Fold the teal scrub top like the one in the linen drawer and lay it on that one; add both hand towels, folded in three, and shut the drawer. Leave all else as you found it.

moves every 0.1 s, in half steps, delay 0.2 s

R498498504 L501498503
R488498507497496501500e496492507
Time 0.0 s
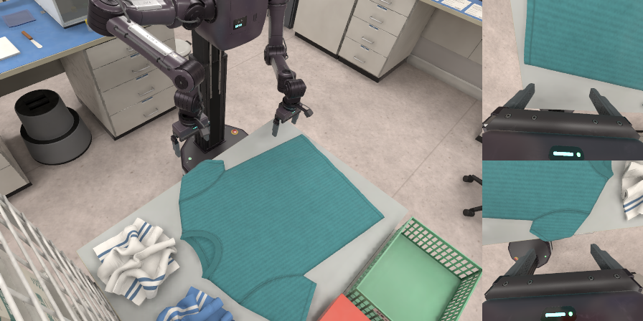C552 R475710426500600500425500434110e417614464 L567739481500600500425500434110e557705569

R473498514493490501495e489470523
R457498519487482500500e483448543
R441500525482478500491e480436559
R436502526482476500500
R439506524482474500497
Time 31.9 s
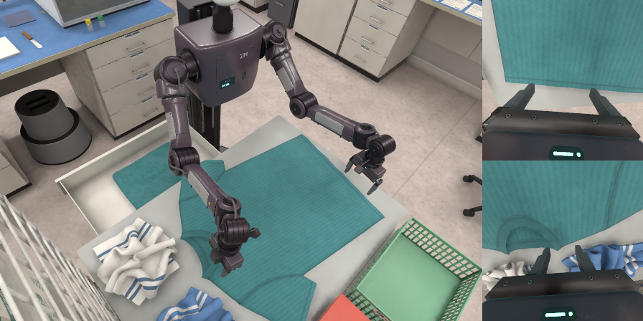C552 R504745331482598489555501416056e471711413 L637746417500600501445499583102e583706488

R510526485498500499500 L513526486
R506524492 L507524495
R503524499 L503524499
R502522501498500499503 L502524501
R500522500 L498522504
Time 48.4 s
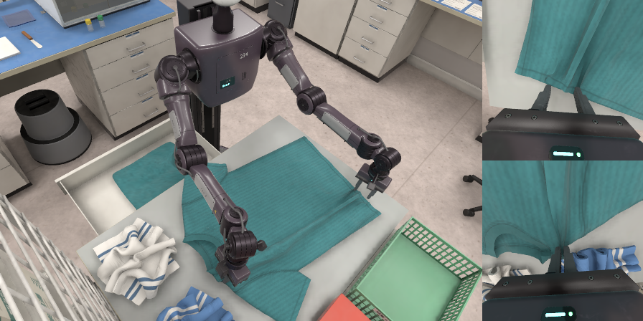C552 R507747325482598489555500416005e475706411 L641753412498600500418498558046e586698484

L497496505500466500500
L497498505499466502500
L497498505499468502500
L497498505502468501500e500474487
L497498505502466501500
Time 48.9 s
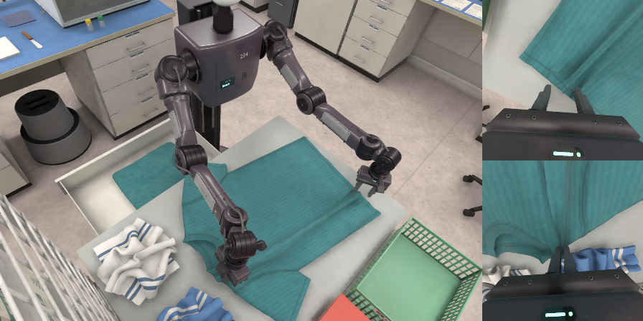C552 R507747325482598489555500416005e475706411 L641753412497600499404497528046e585698484

L497498505500466500500
L497498505499466502500
L497498505499466502500
L497498505502466501500
L497498505502468501500
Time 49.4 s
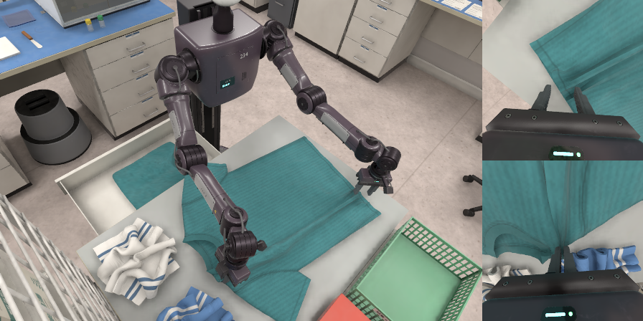C552 R507747325482598489555500416005e475706411 L641753412496600498400496496046e585695482

L497498505499468502500
L499498506499466502500
L499498506500466500500
L497498505500466500500
L496498507502468501500
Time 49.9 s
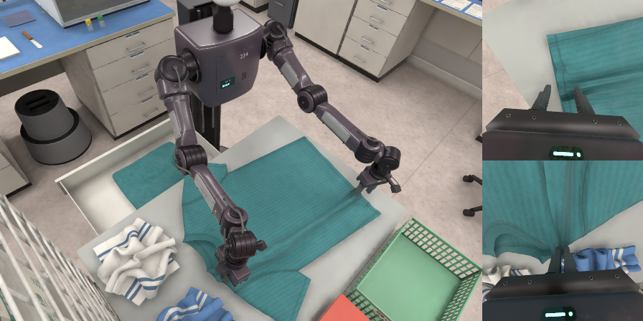C552 R507747325482598489555500416005e475706411 L641753412495600497407494464046e585692480

L498498508502474501500
L498498508499482502500
hold
L497498505500498500500
hold
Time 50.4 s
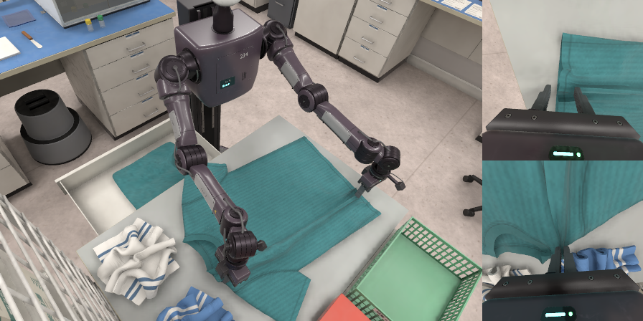C552 R507747325482598489555500416005e475706411 L641753412494600497416493446046e585691480

hold
L495502506
L495508506
L493512505
L494516504
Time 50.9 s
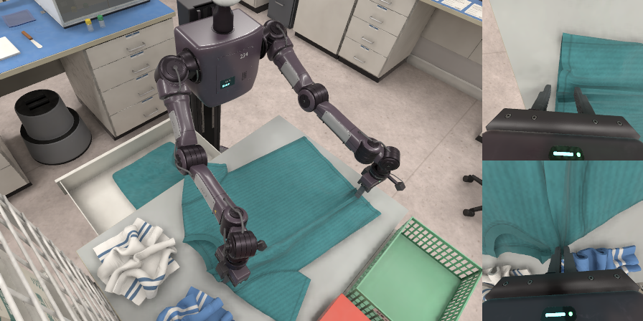C552 R507747325482598489555500416005e475706411 L641754412494600497416494445046e585690480

L492518503
L494516504
L493514505
L495508506
L495508506
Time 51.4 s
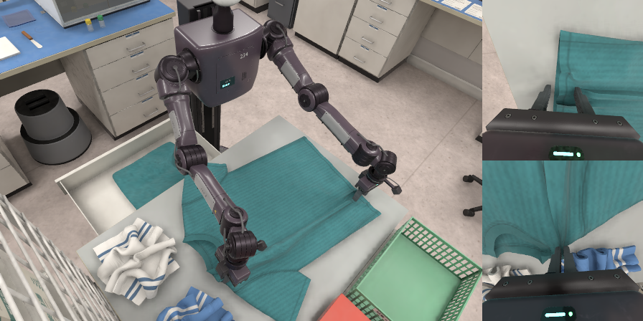C552 R507747325482598489555500416005e475706411 L640759411495600497416494445046e585690479

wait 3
L493508505499500502496
L491508505499500502491
L489508504
L488508503499502502486
L486508502
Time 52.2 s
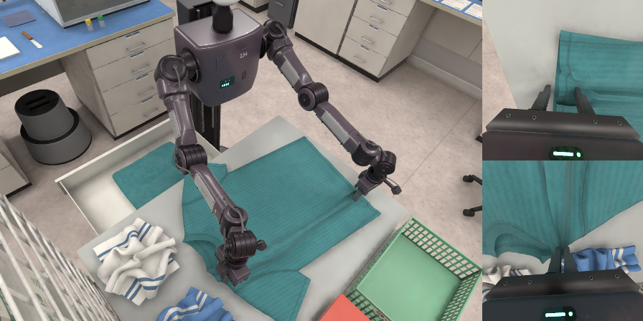C552 R507747325482598489555500416005e475706411 L640759411496600497417495445046e585689479

L486506502499502502490
L486506502
L489506504500500500497
L488506503
L489506504500500500497
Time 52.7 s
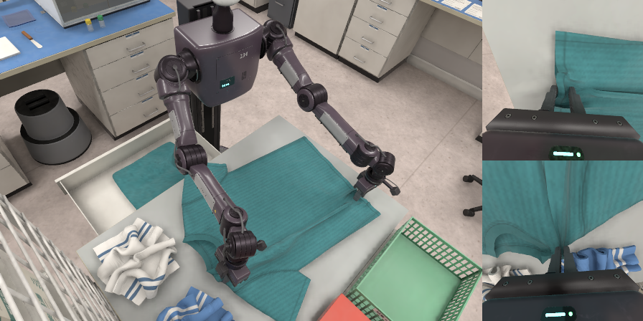C552 R507747325482598489555500416005e475706411 L639759410495600497416494446021e584690479

L488506503
L488508503501500503496
L488508503
L489508504500500500494
L486508502500500500494
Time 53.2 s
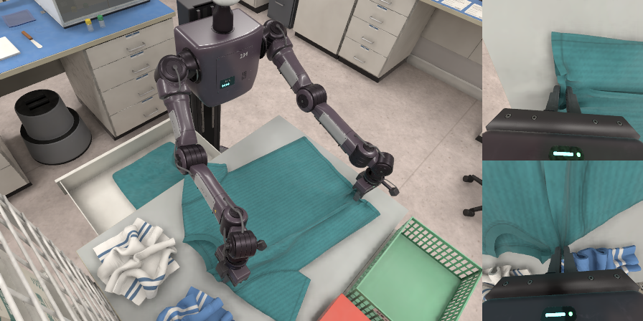C552 R507747325482598489555500416005e475706411 L638759409495600497417494445013e584689478

L487508505
R501498503
hold
L490508506502502501490
hold
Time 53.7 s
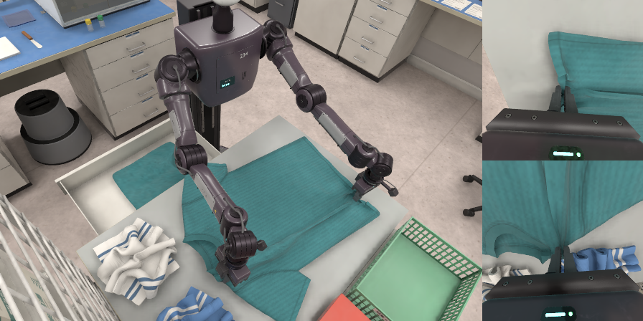C552 R508747325482598489555500416005e475706411 L637759409495600496417494445006e583690478

hold
L490508506499500502500
hold
hold
hold
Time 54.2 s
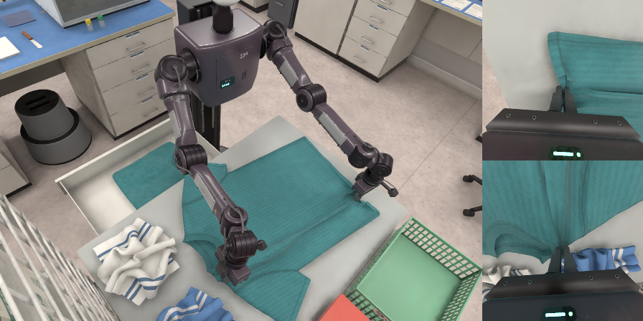C552 R507747325482598489555500416005e475706411 L637759409495600496417494445004e583690478

L490500506
L490492506
L493482505e500488496
L495472506
L496466507
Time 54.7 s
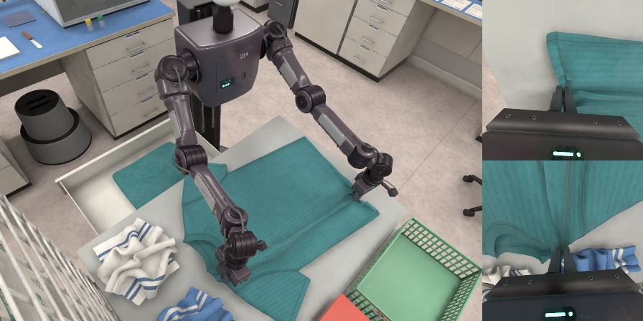C552 R508747325482598489555500416005e475706411 L636757408495600497416494445004e582690478

L498468508
L498468508
L496468507
L496476507
L499482506
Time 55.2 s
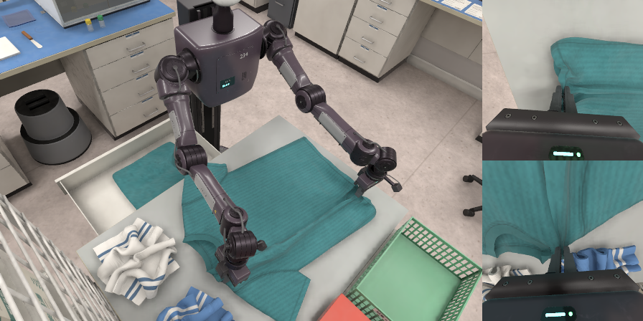C552 R507747325482598489555500416005e475706411 L636749409495600496416494446004e582690478

L499490506
hold
hold
hold
hold
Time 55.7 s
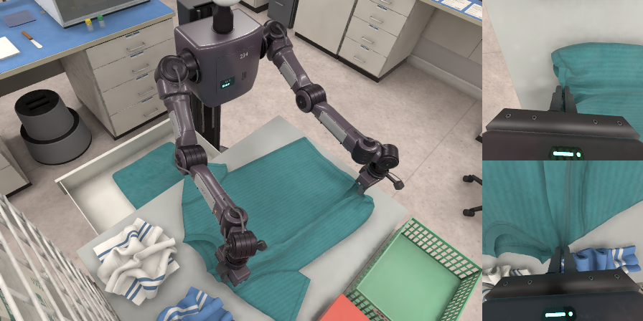C552 R508747325482598489555500416005e475706411 L636747409495600497416494445004e582690478

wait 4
R498496504 L497496505
R498488504e509482495 L497488505e502482496
R499478502e509470495 L496478507e502470496
R501470503e508462497 L498468508e503462499
R498462504e505456498 L498462508e503456499
R498454504e506450496 L498454508e503452499
R498446504e507448495 L497446505e504448497
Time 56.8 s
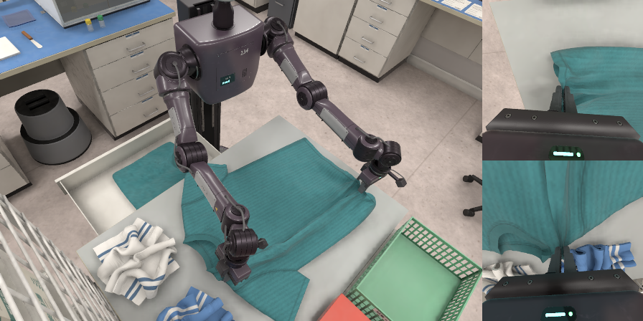C552 R508741325482598489555500416005e475700410 L636741409495600497416494445004e582683477

R500452504e506452496 L499452506e504450497
R498454504e506452496 L498456508e503452499
R498456504e506450496 L498458508e503452499
R500456504e506450496 L499456506e503450499
R500458504e508450497 L498456508e504450497
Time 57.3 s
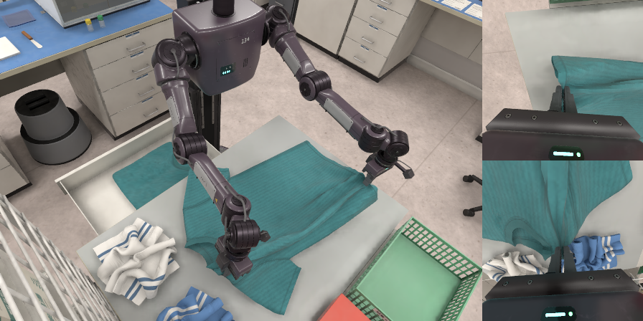C552 R507728325482598489555500416005e475688410 L636728409495600497416494446004e582672477

R500458504e508452497 L496458507e502450496
R498460504e506452496 L497460505e502452496
R498458504e506452496 L497458505e503450499
R498458504e506450496 L498458508e503450499
R498456504e508450497 L498456508e501448498
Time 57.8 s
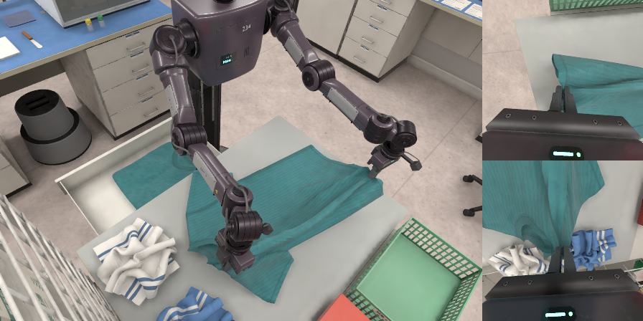C552 R508717325482598489555500416005e475677410 L636717408495600497416494445004e582661477

R500456504e508450497 L498456508e504448497
R500458504e508450497 L498458508e502450496
R498458504e508450497 L498458508e501450498
R498458504e508450497 L496458507e501450498
R498454504e508450497 L496454507e504448497
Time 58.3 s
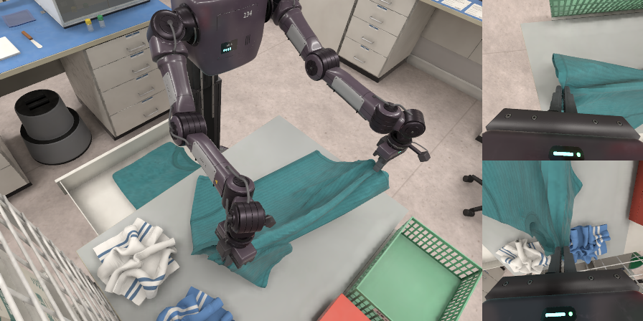C552 R508705325482598489555500416005e475666410 L636706409495600497416494445004e582650477

R500456504e508452497 L498458508e504450497
R500458504e508452497 L498458508e504452497
R500460504e508452497 L498460508e503452499
R498458504e508450497 L498458508e504450497
R497458505e508450497 L497458510e504450497
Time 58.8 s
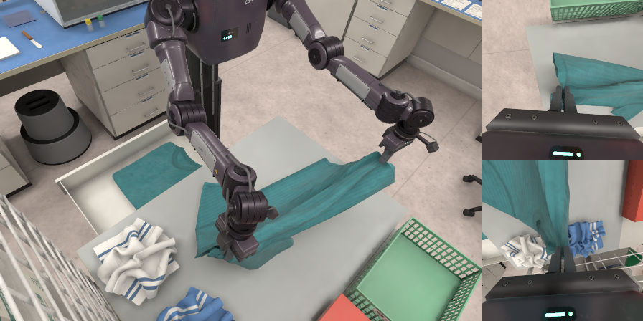C552 R508694325482598489555500416005e475655410 L636694408495600497416494445004e582639477

R497462505e508450497 L498462508e502450496
R500470504e510452498 L496470507e502450496
R500480504e510466498 L496480507e502464496
Re508480497 Le504480497
hold
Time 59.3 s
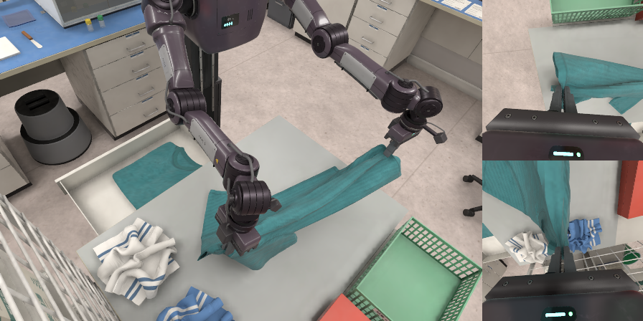C552 R508686325482598489555500416005e475645411 L636686408495600496416494445004e582629477

hold
hold
hold
hold
hold
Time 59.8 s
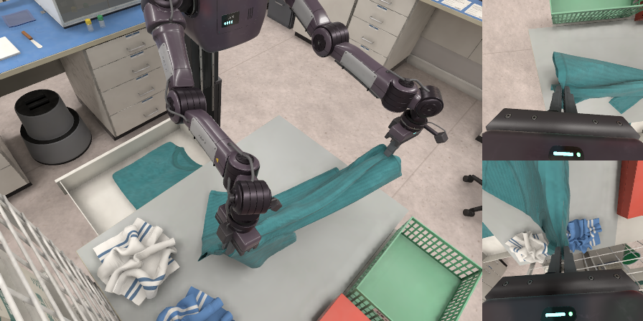C552 R508686325482598489555500416005e475645411 L636686408494600497416494445004e582629478

R500494504 L498494508
R504486500495500496500 L502486510497500496500
R511476496491498491500 L505476509493498492500
R514466494488496488500 L507468508488496488500
R520458492486494484500 L509458509485496486500
R523456489484494483500 L511456510483496485500
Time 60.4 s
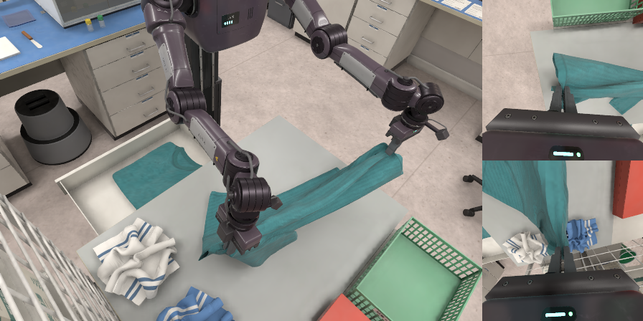C552 R509683323487598484556494417005e475646411 L637683408499600493417495445004e581634479

R523456489484496483500 L513456509483496485500
R523454489484496483500 L513456504483496485500
R522454486484494483500 L513456504483496485500
R522454486484494483500 L513456506483496485500
R523454489484494483500 L511454505483496485500
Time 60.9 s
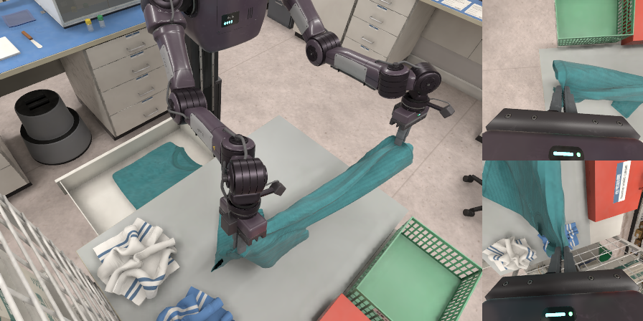C552 R516671319504595470557473422005e477648414 L640671409513596476418497443004e581643485

R523454489484494483500 L511454505483496485500
R521454488484494483500 L513454506483496485500
R521454488484494483500 L513454506483496485500
R523454489484496483500 L513454506483494485500
R523454489484496483500 L511456505483494485500
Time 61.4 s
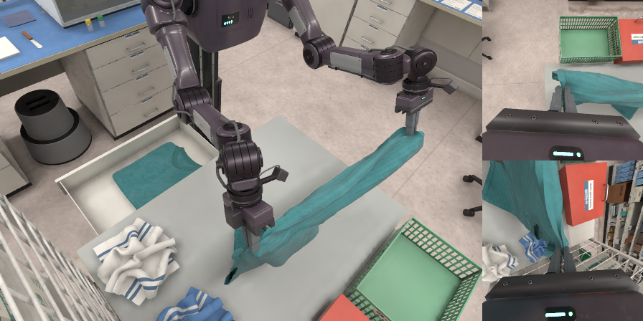C552 R522659315521588457555453431005e481649416 L643659409528588462420499440004e580648488

R521452488484494483500 L512454503483496485500e479500488
R521452488484494483500 L512452503483496485500
R520452490484494483500 L511452505483496485500
R520452490484494483500 L511454505484496483500
R522452491484496483500 L511452505483496485500
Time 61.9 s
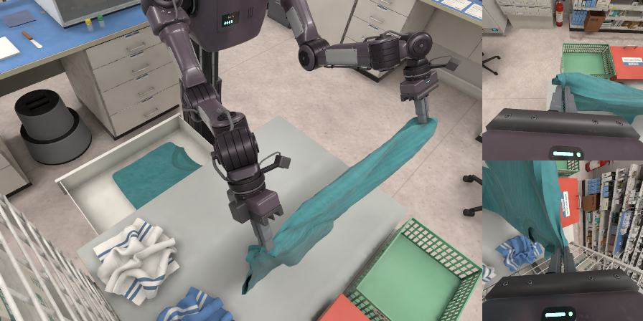C552 R529647311537576446549435442005e488647419 L647647409541576450422500437004e575651487

R522452491484496483500 L511452505483496485500
R520452490484494483500 L510452507483494485500
R521452488484494483500 L510452507481494484500
R522452491484496483500e531474504 L512452508481496484500
R521452493484496483500 L510454507483496485500e477504493
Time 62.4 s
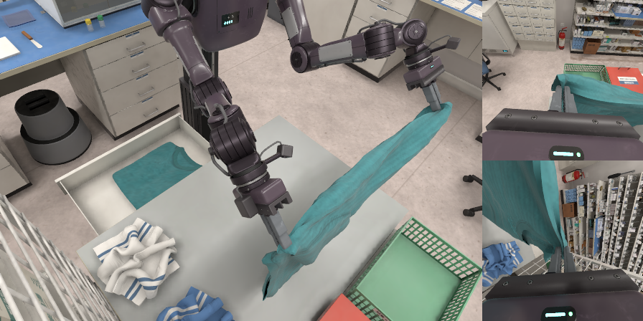C552 R535634307551560439540420455005e495644421 L650634410553560440425501434004e567652485

R520452492484496483500 L510454507483496485500e486508502
R516462494486496487500 L510462507486496487500e490504502
R510472498491496491500 L505474504491498491500e492500498
R503484499495498496500 L501486503495498496500e497498496
Le500496496
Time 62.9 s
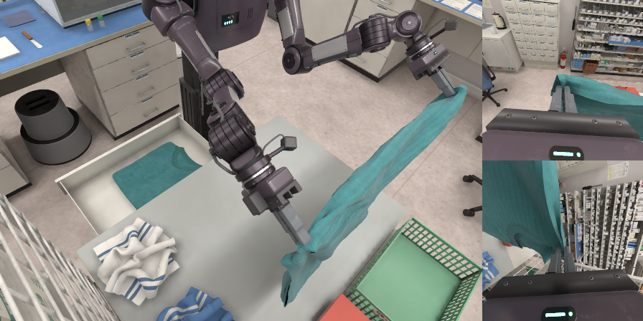C552 R540623304561543434530410468005e502638423 L653624411562544435427501431004e563654485

hold
hold
R500498504
hold
L502498505
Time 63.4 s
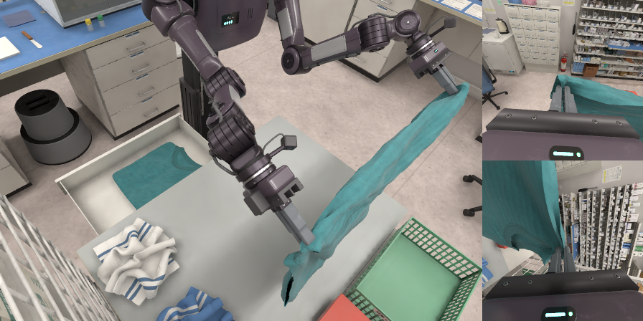C552 R541622304562542434529409469005e502638423 L653623411563542434428501431004e563654485

R500498504 L503498504
hold
hold
hold
hold
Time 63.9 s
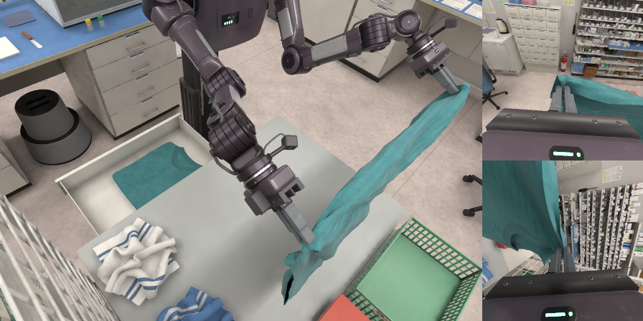C552 R541623304562542434529409469005e502638423 L654623411563542434428501431004e563654485

hold
hold
hold
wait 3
R498496504e485504490
Re470514483
